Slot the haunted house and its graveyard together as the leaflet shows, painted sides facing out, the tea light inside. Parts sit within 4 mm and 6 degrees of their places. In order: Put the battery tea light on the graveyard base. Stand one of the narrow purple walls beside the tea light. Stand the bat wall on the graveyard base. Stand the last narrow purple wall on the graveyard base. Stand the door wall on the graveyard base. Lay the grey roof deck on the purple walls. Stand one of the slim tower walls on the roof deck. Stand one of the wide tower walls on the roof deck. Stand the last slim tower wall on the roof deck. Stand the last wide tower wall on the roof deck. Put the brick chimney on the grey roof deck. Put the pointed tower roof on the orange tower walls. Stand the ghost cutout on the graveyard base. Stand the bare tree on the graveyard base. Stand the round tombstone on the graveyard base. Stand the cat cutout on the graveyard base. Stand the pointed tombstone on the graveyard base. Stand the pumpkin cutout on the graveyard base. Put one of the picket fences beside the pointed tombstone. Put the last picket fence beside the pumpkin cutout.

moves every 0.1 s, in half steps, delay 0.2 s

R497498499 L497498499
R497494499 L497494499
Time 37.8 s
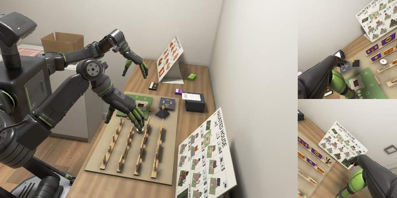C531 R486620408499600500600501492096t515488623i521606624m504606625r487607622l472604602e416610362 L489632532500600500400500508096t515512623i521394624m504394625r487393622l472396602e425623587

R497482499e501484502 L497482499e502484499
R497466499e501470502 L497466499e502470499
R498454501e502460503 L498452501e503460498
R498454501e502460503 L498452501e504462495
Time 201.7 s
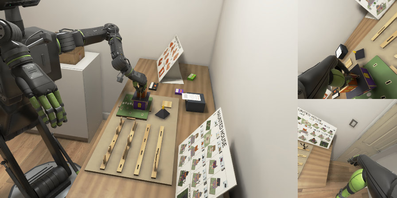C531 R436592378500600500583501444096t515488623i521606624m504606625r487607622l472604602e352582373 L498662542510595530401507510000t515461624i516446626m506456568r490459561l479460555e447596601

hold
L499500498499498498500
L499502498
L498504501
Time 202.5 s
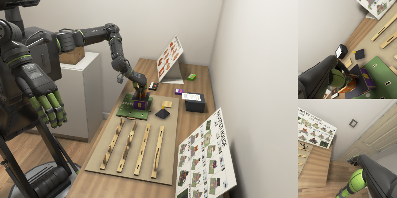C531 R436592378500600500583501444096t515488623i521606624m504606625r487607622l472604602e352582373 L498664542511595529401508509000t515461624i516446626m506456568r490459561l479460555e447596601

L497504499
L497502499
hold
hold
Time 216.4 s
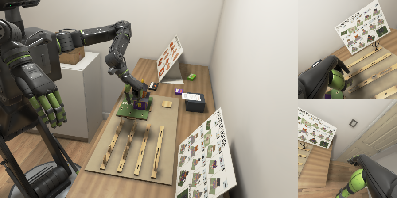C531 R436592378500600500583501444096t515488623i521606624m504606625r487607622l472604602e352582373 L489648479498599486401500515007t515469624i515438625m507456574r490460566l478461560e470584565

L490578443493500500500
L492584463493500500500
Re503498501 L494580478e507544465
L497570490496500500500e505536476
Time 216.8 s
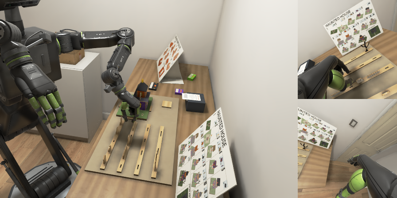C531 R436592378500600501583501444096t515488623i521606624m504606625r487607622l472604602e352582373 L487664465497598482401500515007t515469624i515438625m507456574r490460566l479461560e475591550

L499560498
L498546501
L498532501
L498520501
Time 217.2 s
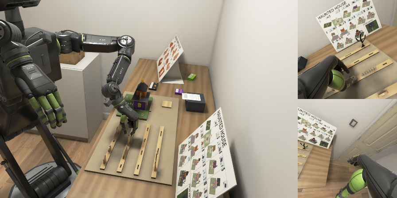C531 R436592378500600501583501444096t515488623i521606624m504606625r487607622l472604602e352582373 L487678463497598480401500515007t515469624i515438625m507456574r490460566l479461560e475598546

L499508503
hold
hold
hold
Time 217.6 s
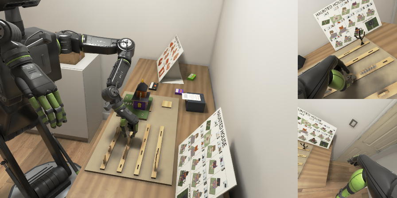C531 R436592378500600501583501444096t515488623i521606624m504606625r487607622l472604602e352582373 L487680463497598480401500515007t515469624i515438625m507456574r490460566l479461560e475600546

hold
L499496503
hold
L499498503
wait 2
Lt500495500i500503500
hold
Li501504500
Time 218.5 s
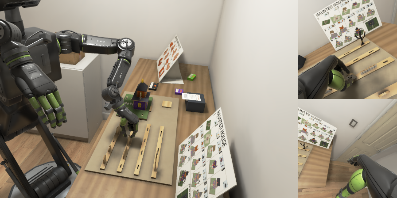C531 R436592378500600501583501444096t515488623i521606624m504606625r487607622l472604602e352582373 L487680464497598480401500515007t515469624i515438625m507456574r490460566l479461560e475600546

Lt500496500i501504500
Lt500496500
Lt500496500i500504500
Lt500496500i500504500
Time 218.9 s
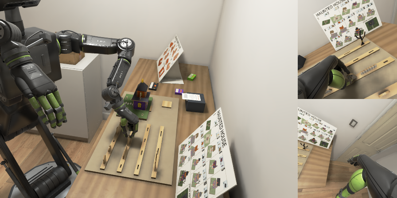C531 R436592378500600501583501444096t515488623i521606624m504606625r487607622l472604602e352582373 L487680464497598480401500515000t515463624i516442625m507456574r490460566l479461560e475600546

Lt500496500
Lt500498499i500502499r500500499
Lt500496498i500503498m500500497r500500497l500500498
Lt500494498i501506498l501500497
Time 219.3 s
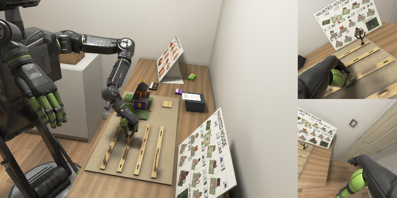C531 R436592378500600501583501444096t515488623i521606624m504606625r487607622l472604602e352582373 L487680464497598480401500515000t515461625i516444626m507456574r490460566l479461560e475600546

Lm500500497r500500497
L498488501m500500497r500500497l501499498
L498472501
L500450504e501468509
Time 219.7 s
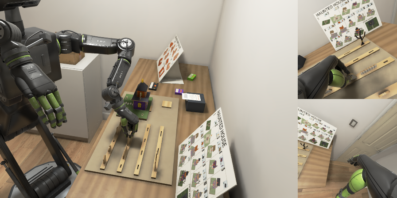C531 R436592378500600501583501444096t515488623i521606624m504606625r487607622l472604602e352582373 L487680464497598480401500515000t515460624i516445625m507456571r490460563l479461557e475600546

L501432506m500500498r500499499l500500499
L507418516
L512412532500498500500
L521412548e486456562
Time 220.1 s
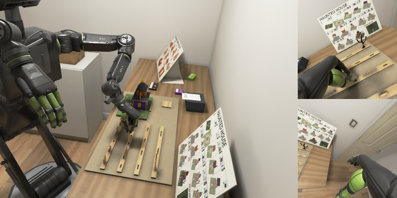C531 R436592378500600501583501444096t515488623i521606624m504606625r487607622l472604602e352581373 L488669465497598480401500515000t515460624i516445625m507456569r490459561l479460556e475592551

L527420561500498500500e479462575
L531432572e473478584
L535444582500498500500e467490585
L536452588499498498500e461496586
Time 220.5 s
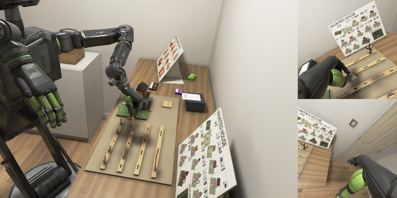C531 R436592378500600501583501444096t515488623i521606624m504606625r487607622l472604602e352581373 L494650478497598479401500514000t515460624i516445625m507456568r490459561l479460555e470585567

L533462590
L532468593500498500500
L529474597
L526478599502498499500
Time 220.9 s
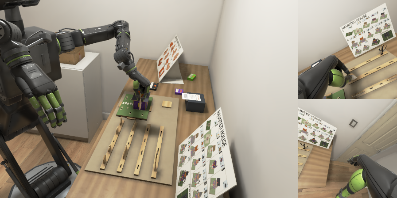C531 R436591378500600501583501444096t515488623i521606624m504606625r487607622l472604602e352581373 L501642495498598479401501513000t515460624i516445625m507456568r490459561l479460555e460586586

L523482601501498497500
L518486601
L512488602500498500500
L508490604
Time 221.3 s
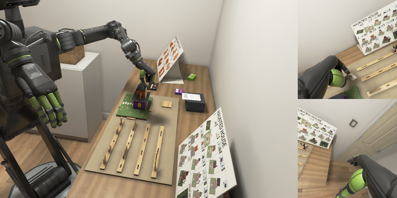C531 R436592378500600501583501444096t515488623i521606624m504606625r487607622l472604602e352581373 L507638516499598479401502511000t515460624i516445625m507456568r490459561l479460555e447593601

L504494605502498499500e432540543
L500496605502496499500e436546533
L495500601e437542528
L493506602
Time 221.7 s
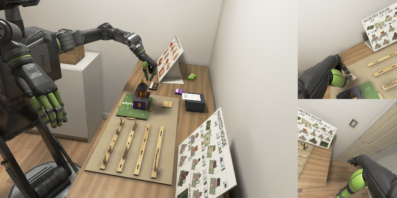C531 R436592378500600500583501444096t515488623i521606624m504606625r487607622l472604602e352581373 L509637542500598479400502509000t515460624i516445625m507456568r490459561l479460555e433602610

L490516601500498500500
L491530594
L489550583501498497500
L491570563e456522508
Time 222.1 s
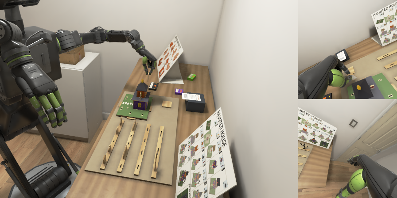C531 R436592378500600500583501444096t515488623i521606624m504606625r487607622l472604602e352581373 L508641563500598478400502508000t515460624i516445625m507456568r490459561l479460555e419609615

L493586539502498499500e472520503
L494590517e487510501
L496586505e493508500
L497574499
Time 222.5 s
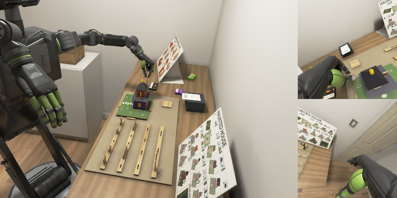C531 R436592379500600500583501444096t515488623i521606624m504606625r487607622l472604602e352581373 L507656573501598479400502507000t515460624i516445625m507456568r490459561l479460555e412613616

L497560499t502495499i501505499
L496546500
L497534499
L497522499
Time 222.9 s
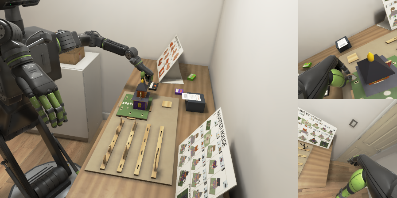C531 R436592378500600500583501444096t515488623i521606624m504606625r487607622l472604602e352581373 L507672573501598479400502507000t515460625i516445626m507456568r490459561l479460555e413613616

hold
hold
hold
hold
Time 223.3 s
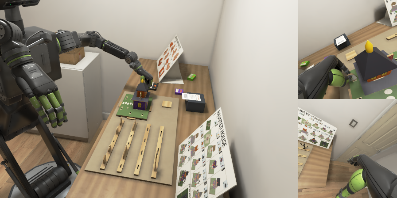C531 R436592378499600500583501444096t515488623i521606624m504606625r487607622l472604602e352581373 L507676573501598479400503507000t516460625i516445626m507456568r490459561l479460555e414613616

hold
hold
L496496498
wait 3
L495500499500504496500e491508501
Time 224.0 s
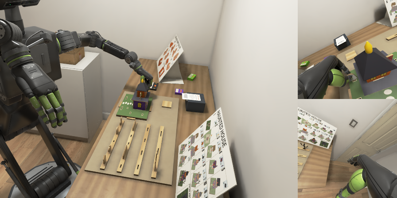C531 R436592378500600500583501444096t515488623i521606624m504606625r487607622l472604602e352581373 L507676573501598479400503507000t516460625i516445626m507456568r490459561l479460555e414613616

L493502500499506494500e487510501
hold
L496500500
L497502499
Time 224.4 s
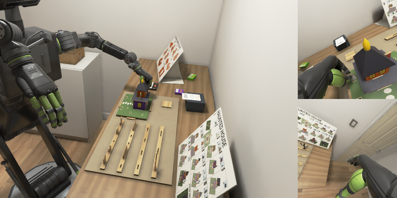C531 R436592378499600500583501444096t515488623i521606624m504606625r487607622l472604602e352581373 L506677573503598478401505509000t516460625i516445626m507456568r490459561l479460555e412614616

L497502499
L499504498
L497504499
hold
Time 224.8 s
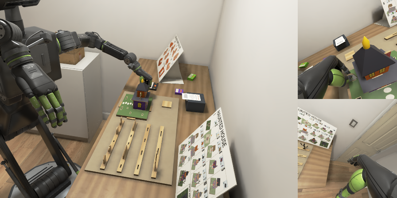C531 R436592378500600500583501444096t515488623i521606624m504606625r487607622l472604602e352581373 L506678573503598478401505509000t516460625i516445626m507456568r490459561l479460555e412614616

hold
L497498499
hold
hold
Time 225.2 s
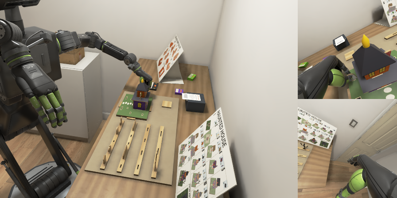C531 R436592378500600500583501444096t515488623i521606624m504606625r487607622l472604602e352581373 L506679573503598478401505509000t516460625i516445626m507456568r490459561l479460555e412614616

L497500499
L497502499
L498502501
L498502501
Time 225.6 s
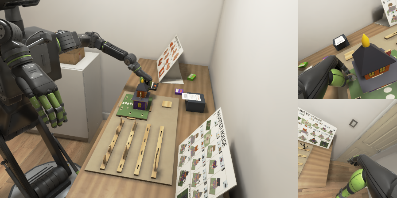C531 R436592378500600500583501444096t515488623i521606624m504606625r487607622l472604602e352581373 L506679573503598478401505509000t516460625i516445626m507456568r490459561l479460555e413614616

L497500499
hold
hold
hold
Lt500497499i500503499
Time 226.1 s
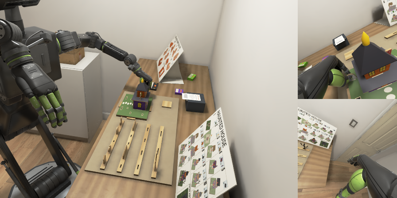C531 R436592378500600500583501444096t515488623i521606624m504606625r487607622l472604602e352581373 L506680573503598478401505509000t516460625i516445626m507456568r490459561l479460555e413614616

Lt500501500i500501500
Lt500502500i500498500
Lt500504500i500496500
Lt500509499i499491499m500500502r500500501l500500501
Li499493499m500501503r500500502l500500502
Lt500505500i499496500m500501504r500501503l500501503
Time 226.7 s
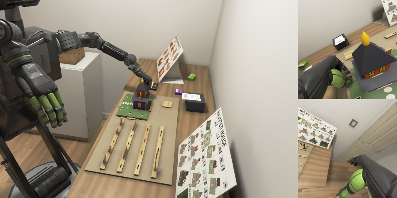C531 R436592378500600500583501444096t515488623i521606624m504606625r487607622l472604602e352581373 L506680573503598478401505509000t515463625i516442626m507456568r490459561l479460555e413614616

Lm500501503r500501503
Lm500500502r500500502l500500502
Lm500500502r500500502
Ll500500501
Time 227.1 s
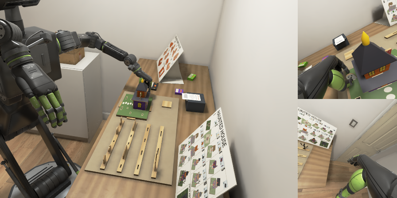C531 R436592378500600500583501444096t515488623i521606624m504606625r487607622l472604602e352581373 L506680573503598478401505509007t515469625i515437626m507457573r490460565l478461559e413614616

Lm499499502
hold
L497488499
L497470499
L496450498e488500503
L497430495502502499500e492496502
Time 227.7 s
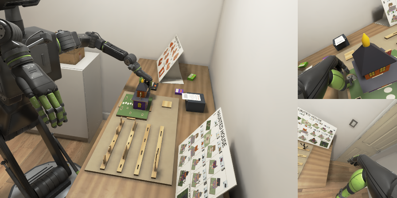C531 R436592378499600500583501444096t515488623i521606624m504606625r487607622l472604602e352581373 L506677573503598478401505509007t515469625i515437626m506456575r490460566l478461559e412614616

L500412488e499490503
L501402478503502501500e510488501
L502400464505500501500e522486498
L503406447e536484495
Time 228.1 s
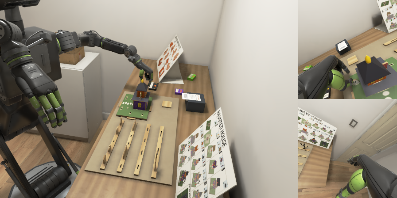C531 R436591379500600500583501444096t515488623i521606624m504606625r487607622l472604602e352582373 L506657570503598480401505510007t515469625i515437626m506456575r490460566l478461559e412613616

L504418432503502501500
L505434418503502501500
L506450408505502501500
L508464400
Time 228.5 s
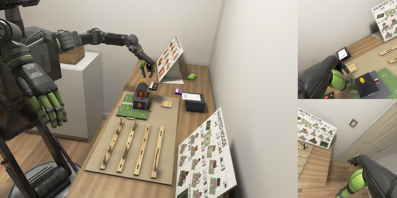C531 R436592378500600500583501444096t515488623i521606624m504606625r487607622l472604602e352581373 L508641554503599483401505511007t515469625i515437626m506456575r490460566l478461559e421608614

L506478396503502501500
L505490395503500501500
L507494394503500501500
L507496394504502500500
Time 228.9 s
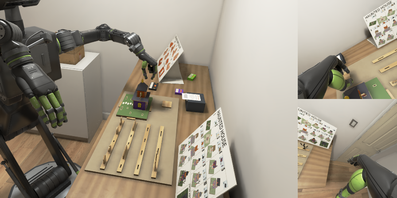C531 R436592378499600500583501444096t515488623i521606624m504606625r487607622l472604602e352581373 L510638532502599486401503512007t515469625i515437626m506456575r490460566l478461559e439598607

L507498394
L506500396503500501500e572454422
L508500395503500501500e569454412
L507498394503502498500e561458408
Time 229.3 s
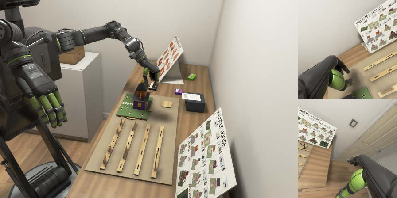C531 R436592378499600500583501444096t515488623i521606624m504606625r487607622l472604602e352581373 L511638512501599488401502512007t515469625i515437626m506456575r490460566l478461559e456588592

L505502395503502498500
L505504395503500501500
L507506394503500501500
L508506395504502500500
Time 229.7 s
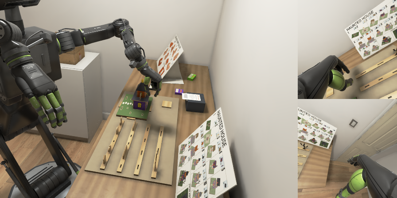C531 R436592378500600500583501444096t515488623i521606624m504606625r487607622l472604602e352581373 L513639489501600491401502513007t515469625i515437626m506456575r490460566l478461559e468581571

L506508396
L506510396502500499500e517496388
L507514398502500499500e510500387
L507516398503502498500
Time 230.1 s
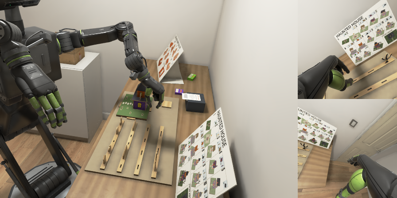C531 R436592378500600500583501444096t515488623i521606624m504606625r487607622l472604602e352581373 L515641466500600494401501514007t515469625i515437626m506456575r490460566l478461559e473579547

L508520400
L507526403503500501500
L507532405503500501500
L506540408503502498500
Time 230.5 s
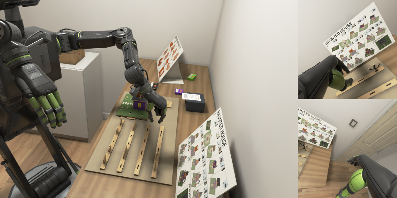C531 R436592378500600501583501444096t515488623i521606624m504606625r487607622l472604602e352581373 L517646444500600497401500515007t515469625i515437626m506456575r490460566l478461559e473583523

L506548424
L505556441502500499500
L505558465502500499500
L503554486
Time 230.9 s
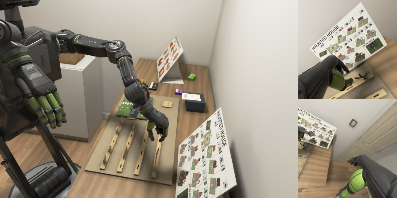C531 R436592378500600501583501444096t515488623i521606624m504606625r487607622l472604602e352581373 L518657426499600499401499515007t515469625i515437626m506456575r490460566l478461559e465594502

L503544501
L501532506e490516487
L499520505e493508488
Le496508493
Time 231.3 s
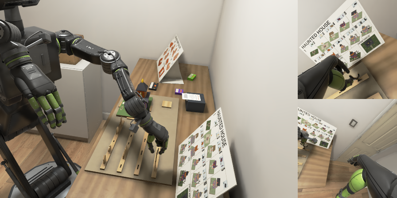C531 R436592378500600501583501444096t515488623i521606624m504606625r487607622l472604602e352581373 L519667424500600500401500515007t515469625i515437626m506456575r490460566l478461559e462601497

hold
hold
hold
hold
hold
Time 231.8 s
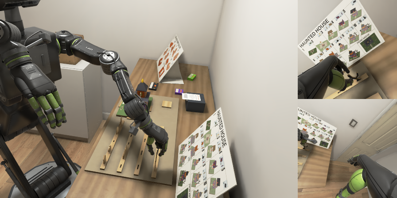C531 R436592378500600501583501444096t515488623i521606624m504606625r487607622l472604602e352581373 L519668424500600500401500515007t515469625i515437626m506456575r490460566l478461559e462601496

L500500507
L501500509
hold
hold
Lt500498500i500502500
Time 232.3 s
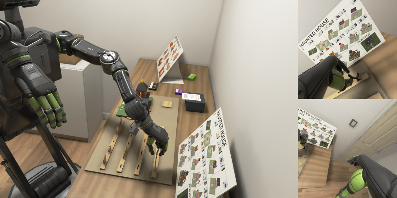C531 R436592378500600501583501444096t515488623i521606624m504606625r487607622l472604602e352581373 L519669425500600500401500515007t515469625i515437626m506456575r490460566l478461559e462601497

Lt500494500i501506500
Li501506500
Lt500494500i501507500
Lt500494500i501506500
Lt499495500i500506500
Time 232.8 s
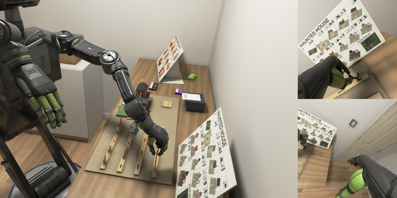C531 R436592378500600501583501444096t515488623i521606624m504606625r487607622l472604602e352581373 L519669424500600500401500515000t515464625i516443626m506456575r490460566l478461559e462601497

Lt499496499
Lt500495498i500506498m500500498r500500499l501500499
Li501505498m501500497r500500497l501500498
Ll501500497
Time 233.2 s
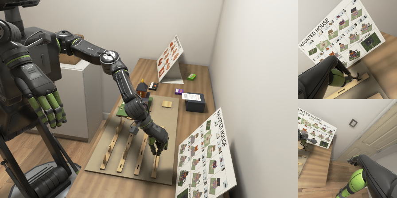C531 R436592378500600501583501444096t515488623i521606624m504606625r487607622l472604602e352581373 L519668424500600500401500515000t515462625i516447626m506456574r490460566l479461559e462601497

Lt501494498i500502499m500500497r500500497
L498486504
L498470504m500500497r499499498l500499498
L496458521
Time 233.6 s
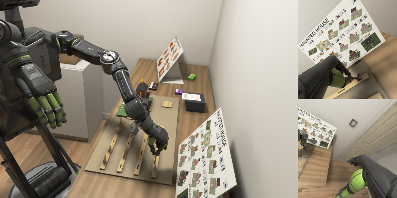C531 R436592378500600501583501444096t515488623i521606624m504606625r487607622l472604602e352581373 L519667424500600500401500515000t515464625i517449625m506456570r491460562l479461556e462601497

L491460552
L487468580500498500500
L484480598500498500500e537458601
L483488608499498498500
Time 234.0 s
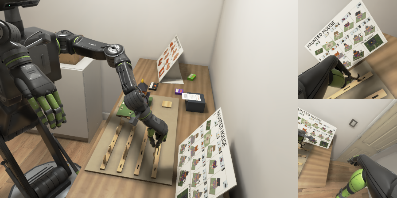C531 R436592378500600501583501444096t515488623i521606624m504606625r487607622l472604602e352581373 L518660434501600500401501515000t515464625i517449625m507456569r490459561l479460555e469593510

L481492609
L480494607500498500500
L481496609502496499500e506484601
L481498609e500484593
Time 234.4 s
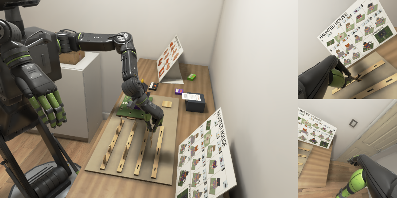C531 R436592378500600501583501444096t515488623i521606624m504606625r487607622l472604602e352581373 L514658456502600499401502513000t515464625i517449625m507456569r490459561l479460555e474587533

L480500607
L480500607500498500500
L483498608
L482500606500496500500t502493498i500501499
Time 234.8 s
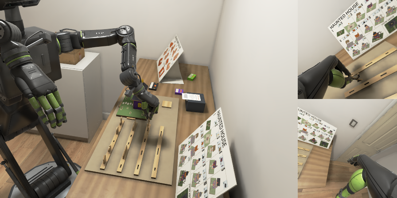C531 R436592378500600501583501444096t515488623i521606624m504606625r487607622l472604602e352581373 L510658482504600499401504511000t515464625i517449625m507456569r490459561l479460555e473585555

L482500606
L481502605502498499500e458510595
L481504605502498499500e449522598
L483504596e445532588
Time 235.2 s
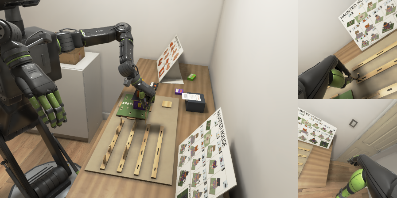C531 R436592378500600501583501444096t515488623i521606624m504606625r487607622l472604602e352581373 L507659503504600499401504509000t516463625i517449625m507456569r490459561l479460555e466587578

L484506586502498499500
L486506571
L488510558499498498500
L491514540
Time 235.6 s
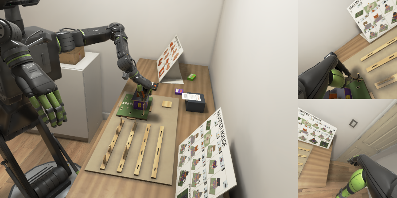C531 R436591379500600500583501444096t515488623i521606624m504606625r487607622l472604602e352581373 L504660521505600500400505508000t516464625i517449625m507456569r490459561l479460555e454593595

L495518519
L496514505
L497506499
hold
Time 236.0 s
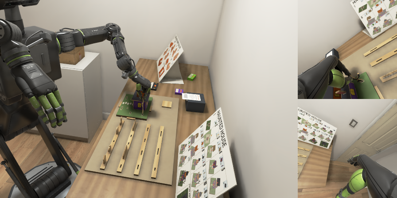C531 R436592378500600500583501444096t515488623i521606624m504606625r487607622l472604602e352581373 L503664527505600499400506508000t516464625i517449625m507456569r490459561l479460555e450595599

hold
hold
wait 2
L498496497
hold
